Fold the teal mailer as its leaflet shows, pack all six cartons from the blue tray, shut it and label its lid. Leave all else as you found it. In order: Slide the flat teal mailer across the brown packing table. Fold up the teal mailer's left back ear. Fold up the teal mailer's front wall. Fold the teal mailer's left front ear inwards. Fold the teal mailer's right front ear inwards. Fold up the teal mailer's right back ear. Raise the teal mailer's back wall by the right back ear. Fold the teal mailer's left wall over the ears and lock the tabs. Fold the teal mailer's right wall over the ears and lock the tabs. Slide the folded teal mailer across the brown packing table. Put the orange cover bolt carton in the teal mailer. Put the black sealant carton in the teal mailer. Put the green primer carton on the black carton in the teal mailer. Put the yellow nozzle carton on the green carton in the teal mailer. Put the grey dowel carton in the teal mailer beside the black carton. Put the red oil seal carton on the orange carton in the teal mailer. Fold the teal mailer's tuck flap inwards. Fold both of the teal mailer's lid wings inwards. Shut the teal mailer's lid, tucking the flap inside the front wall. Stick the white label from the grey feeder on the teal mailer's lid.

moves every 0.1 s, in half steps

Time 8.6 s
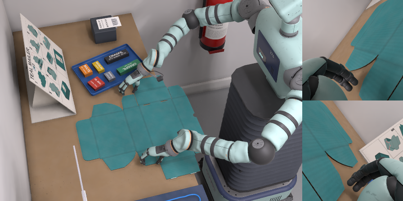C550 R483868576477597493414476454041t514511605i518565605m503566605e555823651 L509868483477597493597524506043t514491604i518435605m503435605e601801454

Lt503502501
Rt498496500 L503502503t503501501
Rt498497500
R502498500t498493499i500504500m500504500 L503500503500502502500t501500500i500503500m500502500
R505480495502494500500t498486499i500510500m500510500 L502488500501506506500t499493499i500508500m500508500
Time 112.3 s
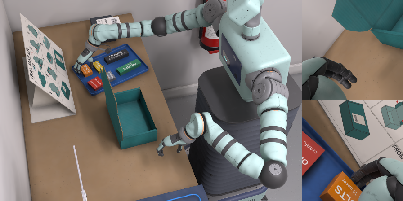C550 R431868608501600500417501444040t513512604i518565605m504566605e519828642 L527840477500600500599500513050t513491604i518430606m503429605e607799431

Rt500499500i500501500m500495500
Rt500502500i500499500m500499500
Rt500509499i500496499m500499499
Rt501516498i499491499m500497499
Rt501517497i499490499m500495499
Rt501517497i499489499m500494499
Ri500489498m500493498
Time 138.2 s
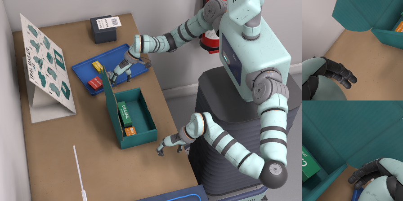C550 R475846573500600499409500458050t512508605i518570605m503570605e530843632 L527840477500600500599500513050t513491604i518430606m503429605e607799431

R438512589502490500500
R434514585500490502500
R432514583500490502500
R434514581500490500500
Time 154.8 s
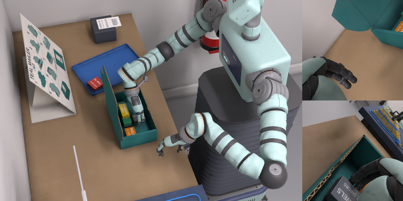C550 R496864535501600501532500405031t513517604i518560605m504561605e525840613 L527840477500600500599500513050t513491604i518430606m503429605e607799431

R502528502
R502512504
Rt501513497i499492498m500495498
Rt500504500i500497500m500498500
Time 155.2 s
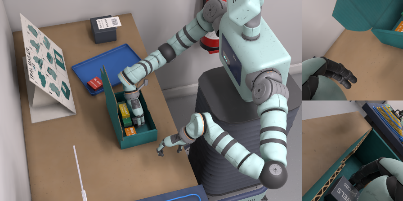C550 R496868535500600501532500405031t513517604i518560605m504561605e526842613 L527840477500600500599500513050t513491604i518430606m503429605e607799431

Rt500499500i500501500m500501500
Rt500499500i500501500m500502500
Rt500499500i500502500m500502500
Rt500498500i500502500m500503500
Rt500496500i500505500m500505500
Ri500504500m500504500
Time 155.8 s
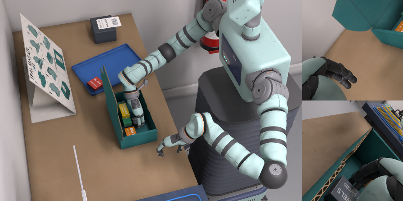C550 R496868535500600501532500405039t513513605i518564605m504565605e526842613 L527840477500600500599500513050t513491604i518430606m503429605e607799431

Rt500498500
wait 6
R500498502
hold
hold
hold
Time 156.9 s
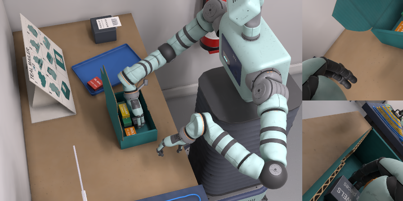C550 R495868535500600501532500405043t513511605i518567605m504567605e526842613 L527840477500600500599500513050t513491604i518430606m503429605e607799431

R502462504
R502428504
R500406502
R498400508500502500500t500498500i500503500m500502500
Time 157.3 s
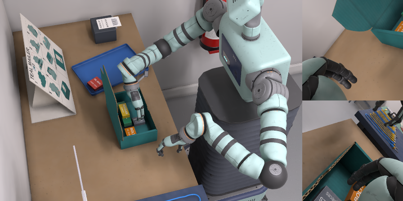C550 R495853535500600500531500405043t513511605i518567605m504567605e521836614 L527840477500600500599500513050t513491604i518430606m503429605e607799431

R492420534500514500500t500492500i500508500m500508500e475470527
R483448565500526500500t500487500i500513500m500513500e492490554
R476474585500534498500t500488500i500512500m500512500e505502572
R470490593500536498500
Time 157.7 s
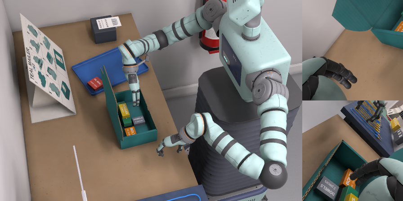C550 R491843550500600500511500401069t513499605i518580606m504580606e518833625 L527840477500600500599500513050t513491604i518430606m503429605e607799431

R466498594500538500500
R462502590500538500500e523506567
R456506586500536500500e525506555
R452508584500536500500e524504547
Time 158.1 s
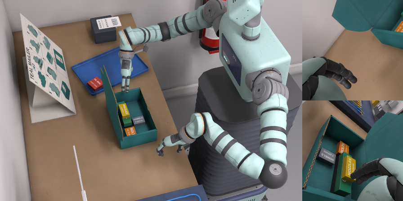C550 R482844569500600500483500402072t513497605i518582605m504582605e523834641 L527840477500600500599500513050t513491604i518430606m503429605e607799431

R448510578502538500500e520502537
R443514571502538500500e513502525
R435516561500538500500e509502514
R430516551500538500500e502502500
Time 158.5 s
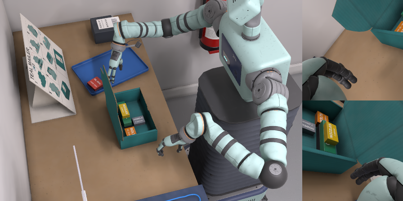C550 R468848584501600499455500411072t513497605i518582605m504582605e527834648 L527840477500600500599500513050t513491604i518430606m503429605e607799431

R426518539502538502500
R421520526502538502500
R414522510502538502500
R416522500500534502500
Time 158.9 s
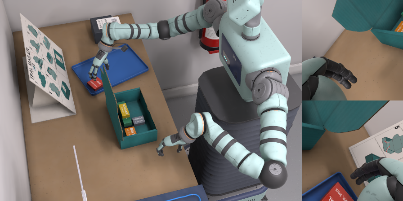C550 R449853589502600500432501427072t513497605i518582605m504582605e524833643 L527840477500600500599500513050t513491604i518430606m503429605e607799431

R448514496500522502500
hold
R502496496
hold
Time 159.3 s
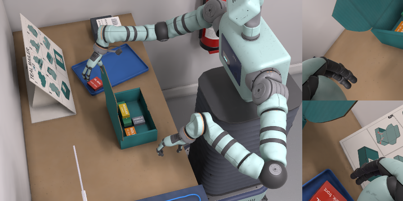C550 R445854588501600500427501432072t513497605i518582605m504582605e521832639 L527840477500600500599500513050t513491604i518430606m503429605e607799431

hold
hold
hold
R502496498
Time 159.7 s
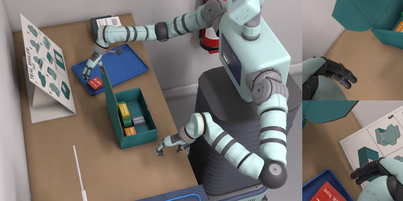C550 R445855588501600500427501432072t513497605i518582605m504582605e521832639 L527840477500600500599500513050t513491604i518430606m503429605e607799431

hold
hold
hold
R502520502500500502500t500501500i499499500
R504542504500498502500t500507501i499495501m500498500
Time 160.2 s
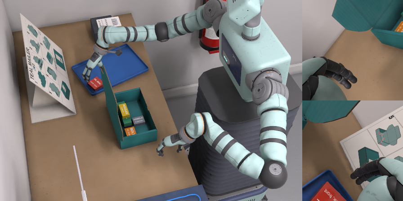C550 R445856588500600500427500431072t513497605i518582605m504582605e522833639 L527840477500600500599500513050t513491604i518430606m503429605e607799431

R504542504t500501500i500499500m500499500
R504532504t500506501i500496501m500497500
R504524502t500499500i500501500m500499500
R504518502t500504500i500497500m500498500
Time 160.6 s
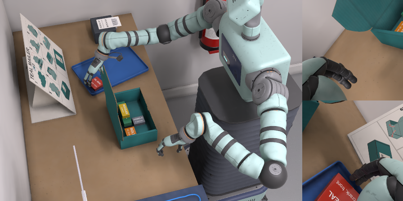C550 R446865588500600500428500431064t513502606i518578606m504580605e524836639 L527840477500600500599500513050t513491604i518430606m503429605e607799431

R508512506t500496499i500502499m500501500
R513508511
R515506515
R515506513
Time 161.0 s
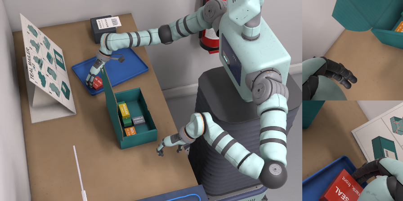C550 R448868590500600500428500431069t513499605i518580605m504580605e527838641 L527840477500600500599500513050t513491604i518430606m503429605e607799431

R510502508
hold
R502498502
Rt500502500i500497500m500497500e500504492
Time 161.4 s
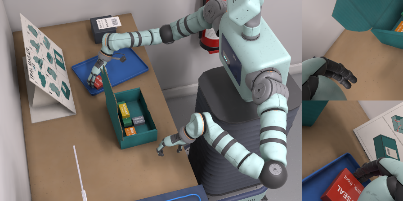C550 R449868591500600500428500431070t513498605i518580605m504580605e528838642 L527840477500600500599500513050t513491604i518430606m503429605e607799431

Rt500504500i500495500m500495500
Rt500504500i500495500
Rt500504500i500495500m500495500
Rt500504500i500495500m500495500
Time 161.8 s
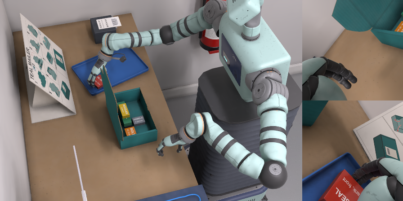C550 R449868591500600500428500431060t513502605i518575605m504575605e528839641 L527840477500600500599500513050t513491604i518430606m503429605e607799431

Rt500504500i500495500m500495500
Rt500504500i500495500m500495500
Rt500502500i500498500m500499500
Rt500509500i500495500m500498499
Rt500516499i500491499m500496499
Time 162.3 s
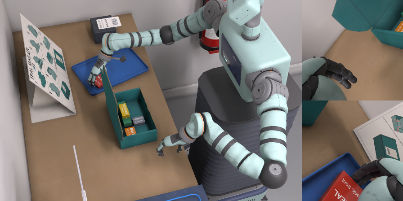C550 R449868591500600500428500431054t513505605i518571605m504572605e528839641 L527840477500600500599500513050t513491604i518430606m503429605e607799431

Rt501518499i500490499m500495499
Rt501518498i500488499m500493499
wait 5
R502496502
hold
hold
hold
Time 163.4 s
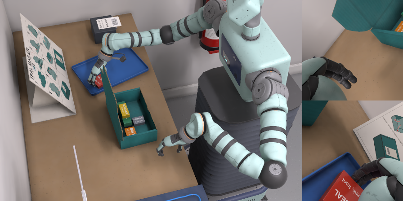C550 R449868591500600500428500431052t513506604i518571605m504571605e528839641 L527840477500600500599500513050t513491604i518430606m503429605e607799431

R502464502
R506432500
R524418495500502500500
R543418488500506500500
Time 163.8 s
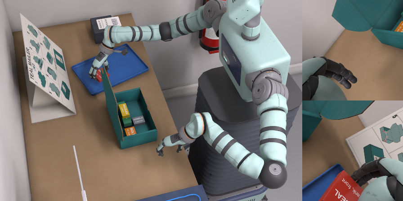C550 R452855591499600500427500432052t513506604i518570605m504571605e526836643 L527840477500600500599500513050t513491604i518430606m503429605e607799431

R567434473500512500500
R584456458500514500500
R585470442500514498500e509516488
R581476430498516498500e501516468
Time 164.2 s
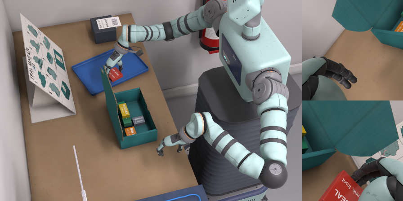C550 R469846580499600500420499440052t513506604i518570605m504571605e528837645 L527840477500600500599500513050t513491604i518430606m503429605e607799431

R572480419498516498500e492512452
R566482411500514498500e483508439
R558486407500514498500e481506425
R550490404500514500500e484506415
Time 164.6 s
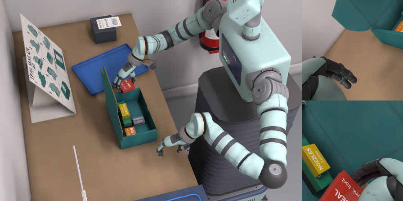C550 R482843560499600500413500450052t513506604i518570605m504571605e526839632 L527840477500600500599500513050t513491604i518430606m503429605e607799431

R542494402500512500500e490502406
R533496398498514498500
R525500397498514498500
R519502395500514500500e494482406
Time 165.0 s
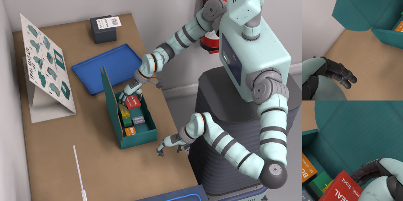C550 R489843537500600501409501460052t513506604i518570605m504571605e524839611 L527840477500600500599500513050t513491604i518430606m503429605e607799431

R509506395500514502500e476458421
R500512402498514502500e463438440
R495532432496510500500e467446471
R494554466498506500500e482474495
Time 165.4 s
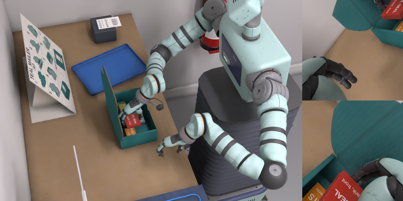C550 R489849519500600501405500468052t513506604i518570605m504571605e519829597 L527840477500600500599500513050t513491604i518430606m503429605e606799431

R496564492498502500500e496500508
R498562502
R500548504
R502530504
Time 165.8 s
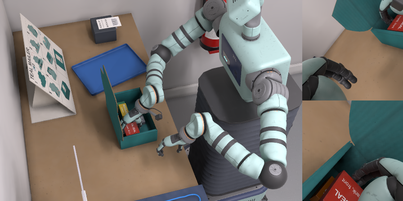C550 R488862518500600501405500469052t513506604i518570605m504571605e519830599 L527840477500600500599500513050t513491604i518430606m503429605e607799431

R502512504
Rt501513500i499491500m500495500
R500498502t500504500i500497500m500498500
Rt500499500i500501500m500501500
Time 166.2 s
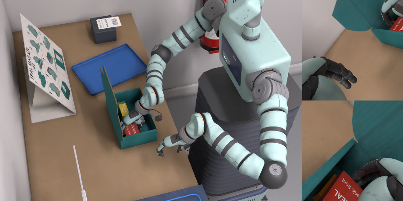C550 R488863518500600500405500469054t513504604i518571605m504571605e520831599 L527840477500600500599500513050t513491604i518430606m503429605e607799431

Rt500499500
Rt500499500i500502500m500502500
Rt500498500i500502500m500503500
Rt500495500i500506500m500506500
Rt500496500
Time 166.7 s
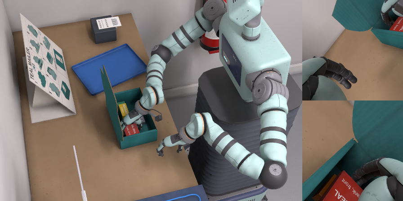C550 R488863518500600500405500469064t513500604i518576605m504577605e520831599 L527840477500600500599500513050t513491604i518430606m503429605e607799431

Rt500499500m500503500
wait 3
E508497
E530490
E556481
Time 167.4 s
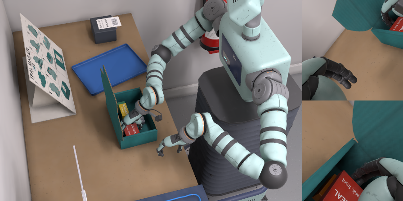C550 R488863518500600500405500469065t513500604i518578605m504578605e520831599 L527840477500600500599500513050t513491604i518430606m503429605e607799431

E569477
E558480
R502496502
hold
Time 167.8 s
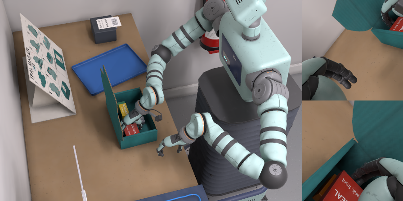C550 R488863518500600500405500469065t513500604i518578605m504578605e520831599 L527840477500600500599500513050t513491604i518430606m503429605e607799431

Rm499501499
hold
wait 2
Rm500501500
R501480502 L491494504508498502500t500494501i500505500m500505501
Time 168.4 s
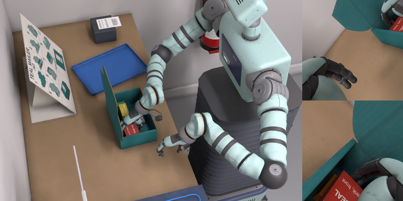C550 R488863518500600500405500469065t513500604i518578605m503578605e520831599 L527840477500600500599500513050t513491604i518430606m503429605e607799431

R501450502m500501501 L474490504521494508500i500511500m500511501
R503424503t500507500i500494500m501494501 L466488503530492510500t500495500m500510500
R505408505499500502500t500512500i500488500m501488500e485474486 L462486502532492511500t500496500i500505500
R517402515498500506500t500513500i500488500m500488500e488480491 L462486502532490513500t500496500i500502500
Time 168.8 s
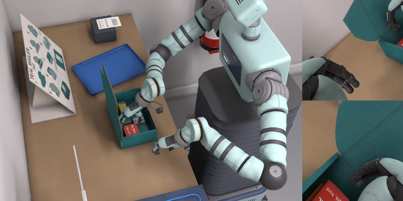C550 R489848518499600500405499468054t513506604i518572605m504573605e518827597 L520838478493598520598503518033t513485605i518440606m503439605e607801431

R533406531497502512500t500512500i500488500m500488500e498498499 L462486504532490513500t500496500
R537408539496500515500t500502500i500498500m500499500e499500504 L462486504532492513500t500498500i500502500m500501500
R527406538495500517500t501511498i500492499m500496499e484480506 L462486504532492513500t500493499i500505499m500503499
R514402535495500517500t500502500i500496500m500496500e479468503 L462488504532490513500t500499500i500500499m500501500
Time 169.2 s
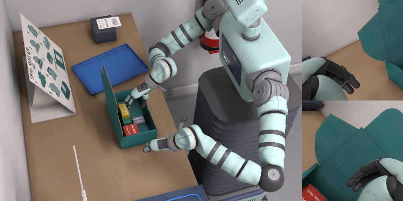C550 R495828525488599496406488469035t513516604i518563605m504565605e516826598 L511835479483589542596506526027t513481605i518442605m503441605e606807433

R498400532495500517500t500503500i500497500e478462498 L460488504532490513500i500498500m500499500
R483402526495500517500t500506499i500496499m500498499e462438511 L462490502532490513500
R471406523495502517500t501518496i499488497m500495498e448408532 L462490504534490513500m500499500
R457410524495502517500t500500501i500499500m500499500e451400543 L461488506534492513500
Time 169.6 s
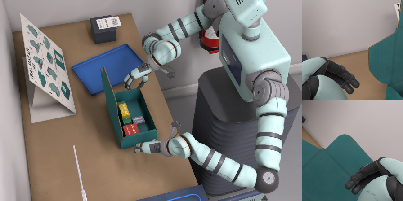C550 R491807530475596492408474470019t513525603i518555604m504559604e508812601 L501833480472574562594506535028t513481605i518440605m503440605e604815436

R442418522495500519500t499494501i500505501e469428537 L461488506532492513500
R429436517493500519500t499490502e484464531 L462490504532490513500
R416456513492500521500e492488529 L462490504532490513500
R430476508493500517500e498500524 L461490506532490513500
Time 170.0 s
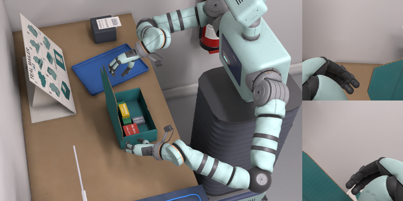C550 R474793533462592488413460472027t512520604i518559605m504559605e503801609 L492830481462553576591505542028t513481605i518440605m503440605e600823440

R467490506e499502512 L461490506532490513500
R495496505499500504500e500504506 L472492505525492509500
L489494503511496505500
hold
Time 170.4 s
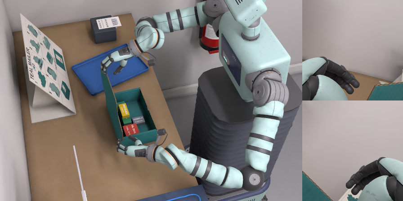C550 R470792534458590487415456472028t512519604i518560605m503559605e503802610 L485829482455537581588503547028t513481605i518440605m503440605e597829444

hold
hold
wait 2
R503498503 L501496504
hold
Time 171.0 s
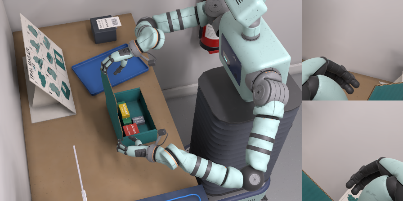C550 R470792534458590487415456472028t512519604i518560605m503559605e503802610 L485829482455537581588503547028t513481605i518440605m503440605e597829445

L501496504
hold
R501498504
R501502504t500502500i500499500m500499500
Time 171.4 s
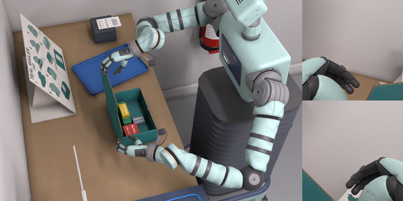C550 R470793534458590487415456472028t512519604i518560605m503559605e503802610 L485829482455537581588503547028t513481605i518440605m503440605e597829445

R498518501499500498500t501504499
R492538498499500496500t501510498i500496499m500498499
R494544500t500504500i500497500m500496500
R498540501t500502501i500497501
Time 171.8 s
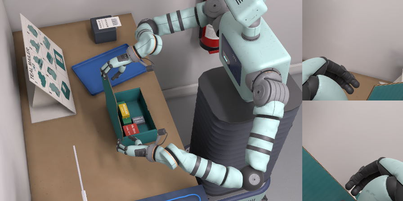C550 R468801533460591487414458472018t513525604i518556605m504556605e504806612 L485829482455537581588503547028t513481605i518440605m503440605e597829445

R499538502499500502500i500498501m500497501
R501534502t500502500i500499500m500499500
R503520503t501513496i500492497m500495498
Rt500499500i500499500m500499500
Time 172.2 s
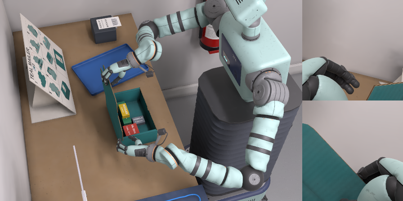C550 R468807533459590486414457472008t513531603i518551604m504552604e505810614 L485829482455537581588503547028t513481605i518440605m503440605e597829445

Rt500497501
Rt499496502i500502501m500500501
Rt500502500i500496500m500496500
Rt500505500m500495500
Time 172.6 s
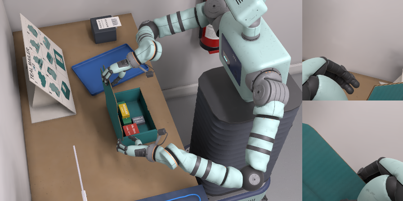C550 R468807533459590486414457472010t513528604i518551605m504551605e505810614 L485829482455537581588503547028t513481605i518440605m503440605e597829445

Rt500505500i500496500m500495500
Rt500504500i500496500m500495500
Rt500504500i500496500m500495500
Rt500504500i500495500m500499500
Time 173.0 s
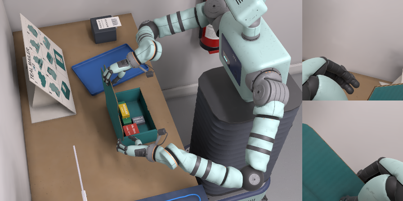C550 R468807533459590486414457472002t513532605i518547605m503546606e505810614 L485829482455537581588503547028t513481605i518440605m503440605e597829445

Rt500501500i500499500m500499500
Rt501512495i499494497m500496498
Rt503523489i499487494m500492496
R503498503499500504500t504529484i499483491m501489494 L501496502
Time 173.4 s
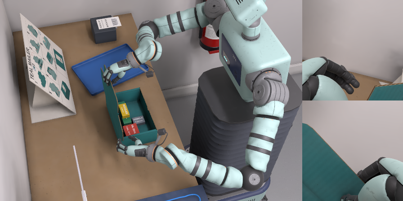C550 R468807533459590486414457472000t513535604i517545605m503546605e505810614 L485829482455537581588503547028t513481605i518440605m503440605e597829445

R511502507494500515500i499483491
R516506508490500528500i499482491m501489494
R518508509488500536500t503526486m499488494e506518531
R517510507488500536500e506514531
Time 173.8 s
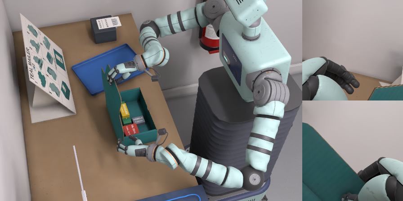C550 R471808534441578480426438476000t513535604i517545605m502545605e507813618 L485829482455537581588503547028t513481605i518440605m503440605e597829445

R515510506488500536500e507516527
R513512507488500536500
R513516507488500536500
R513522507488500536500
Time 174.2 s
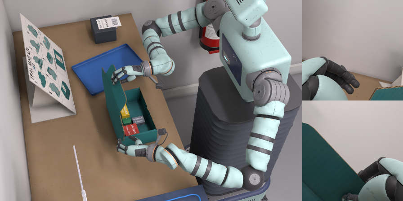C550 R474809535423558474445418482000t512536603i517545605m500545606e509817623 L485829482455537581588503547028t513481605i518440605m503440605e597829445

R513526507488500536500
R511528507488500536500e509516513
R509536506488500536500m504487492e509516506
R505542505489502534500t503518491i500485493m504489494e512522501
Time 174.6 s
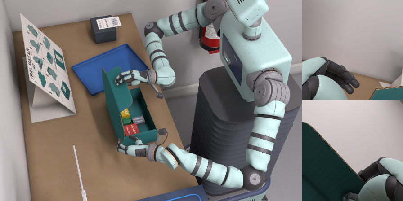C550 R477813536410531470470405491000t512537603i517547605m500547606e511821626 L486829482455537581588503547028t513481605i518440605m503440605e597829445

R499546504489502532500t501506498i500494498m502496498
R498542501492500529500t500499500i499500500m499500500
R502530501496498515500t499499500i499501500m497501500
R504516501t499500499m499498499
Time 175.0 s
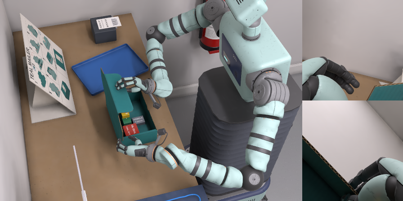C550 R477820536406514469487401495003t512535604i517551606m500551607e513826625 L485829482455537581588503547028t513481605i518440605m503440605e597829445

R501512502500500500500t500499500i500498499m500498499
R499512504t500497500i500499499m500499499
R497516503501500496500t500489500i500505498m501506498
R498518501502500494500t500494500i501500498m503499497
